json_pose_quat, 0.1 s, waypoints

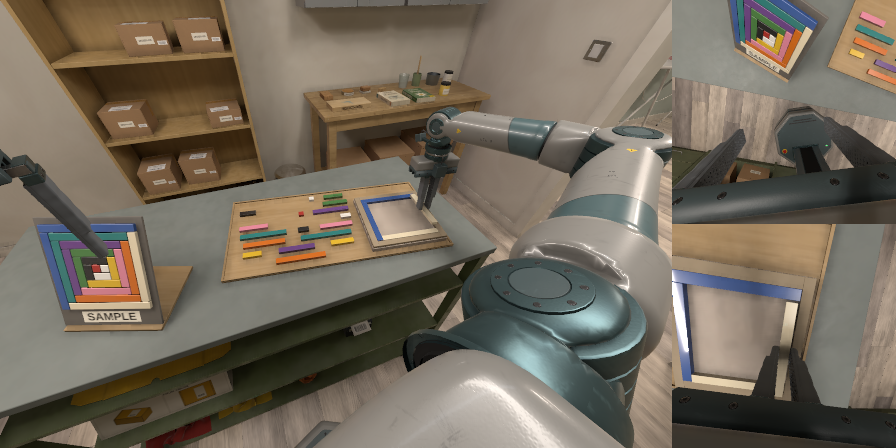R 418 -677 921, -7 4 -100, -47 -88 0, 17. L 494 123 1183, 0 0 -100, 0 -100 0, 128. Base. Head -40 44. Camera 118 -55 1440, 55 -46 -69, -64 -77 0
{"right": {"position": [0.418, -0.677, 0.921], "rotation": [0.010, -0.969, 0.245, 0.041], "gripper": 0.017}, "left": {"position": [0.494, 0.123, 1.183], "rotation": [0.001, -1.000, -0.001, 0.001], "gripper": 0.128}, "base": [0.000, 0.000, 0.000], "head": [-0.692, 0.765]}

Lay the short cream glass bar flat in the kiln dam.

{"right": {"position": [0.418, -0.679, 0.911], "rotation": [0.008, -0.970, 0.241, 0.043], "gripper": 0.000}, "left": {"rotation": [0.000, -1.000, -0.001, 0.001]}, "base": [0.000, 0.000, 0.001], "head": [-0.689, 0.765]}
